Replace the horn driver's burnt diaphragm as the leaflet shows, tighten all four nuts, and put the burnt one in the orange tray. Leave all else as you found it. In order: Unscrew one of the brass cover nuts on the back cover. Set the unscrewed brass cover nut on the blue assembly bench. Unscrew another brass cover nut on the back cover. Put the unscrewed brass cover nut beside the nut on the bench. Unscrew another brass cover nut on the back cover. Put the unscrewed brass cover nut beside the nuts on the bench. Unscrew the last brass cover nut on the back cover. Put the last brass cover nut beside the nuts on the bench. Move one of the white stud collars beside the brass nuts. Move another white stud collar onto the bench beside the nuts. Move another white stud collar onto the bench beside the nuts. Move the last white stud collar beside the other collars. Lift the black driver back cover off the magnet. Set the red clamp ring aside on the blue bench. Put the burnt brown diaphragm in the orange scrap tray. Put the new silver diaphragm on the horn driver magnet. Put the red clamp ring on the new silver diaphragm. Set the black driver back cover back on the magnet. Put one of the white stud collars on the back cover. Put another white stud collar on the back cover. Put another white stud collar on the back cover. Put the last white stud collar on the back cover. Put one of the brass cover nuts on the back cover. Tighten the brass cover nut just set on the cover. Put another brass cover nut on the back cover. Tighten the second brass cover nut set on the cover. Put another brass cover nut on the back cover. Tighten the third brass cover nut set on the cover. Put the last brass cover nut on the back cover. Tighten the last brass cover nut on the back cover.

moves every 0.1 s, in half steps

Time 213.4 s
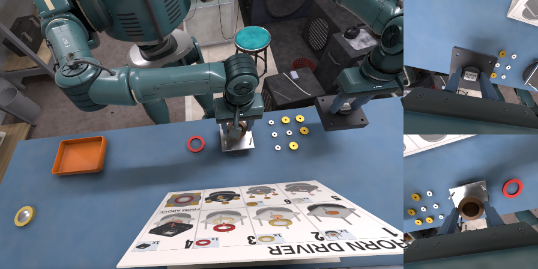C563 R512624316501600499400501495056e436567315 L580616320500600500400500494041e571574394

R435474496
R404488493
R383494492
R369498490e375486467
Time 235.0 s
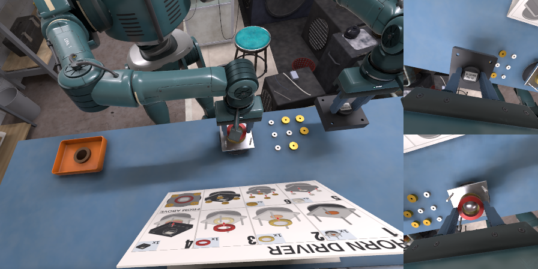C563 R512629316500600499400500495056e437569316 L580616320500600500400500494041e571574394

R500502500
R500504500
R500506500
R500508500
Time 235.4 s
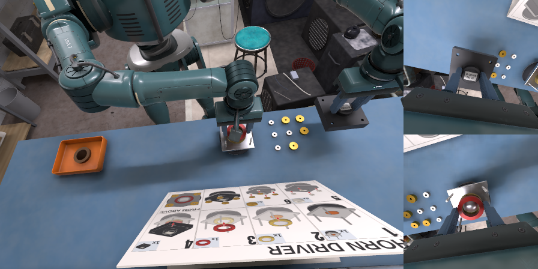C563 R513630316500600499400500495056e437569316 L580616320500600500400500494041e571574394

R500512500
R500512500
R500508500
R500504500
hold
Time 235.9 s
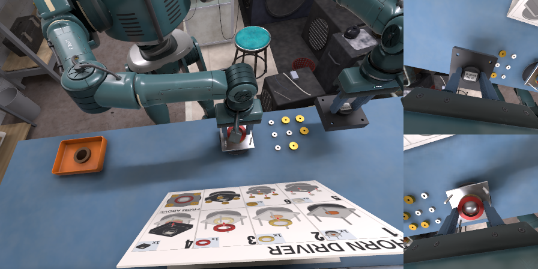C563 R513632316500600499400500495056e438570316 L580616320500600500400500494041e571574394

hold
R500502500500500500511
hold
hold
hold
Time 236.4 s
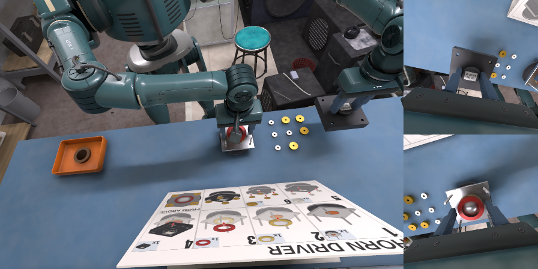C563 R513632316500600499400500495067e438571316 L580616320500600500400500494041e571574394

R500494500
R500484500
R500468500 L492498499
R499452498 L477496498
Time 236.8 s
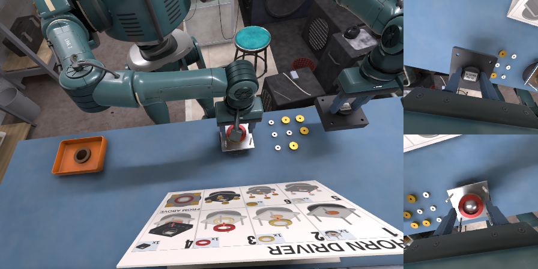C563 R513629316500600499400500495067e437569316 L580616320500600500400500494041e571574394

R492438496 L451496496
R477426493 L422498493
R449426487 L398498492
R416438478 L382496490
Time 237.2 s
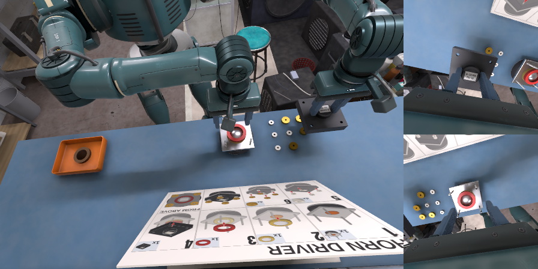C563 R507614315500600498400500495067e431561313 L564616319500600500400500494041e571575393

R393458473 L376498490e485502471
R382474469 L373500490e479500465
R377488469 L374500491e474502459
R375496470 L377500491e467500450
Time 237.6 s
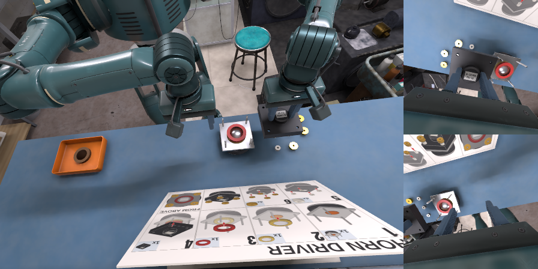C563 R482607309501600498400501495067e407557306 L537616318500600500400500494041e566576385

R375500470 L387502491
R378500470 L404500493
R388500473 L427502495
R404502477e409504517 L451504496
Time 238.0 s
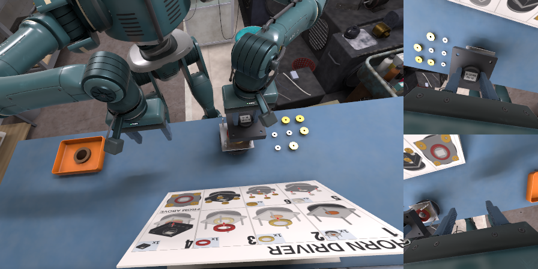C563 R456607303501600498400501495067e381559307 L516616316500600500400500494041e559576376

R429502483501500502500 L473504499
R452500488 L489504499
R471500493
hold
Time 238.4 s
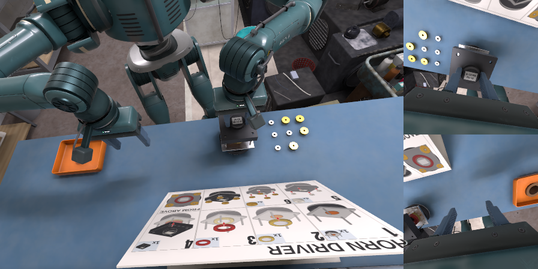C563 R445607300501600498400501495067e370560310 L512617316500600500400500494041e557577374

hold
hold
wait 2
L500500500
L499502498
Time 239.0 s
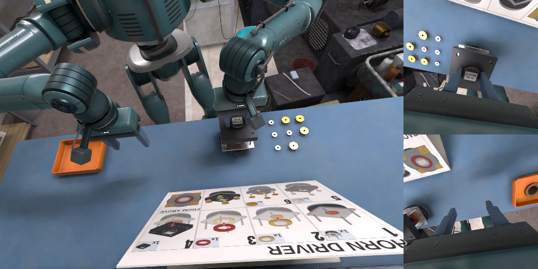C563 R445607300500600498400500495067e370560310 L512617316500600500400500494041e557577374

L499506498
L500510500
L500510500
L500510500
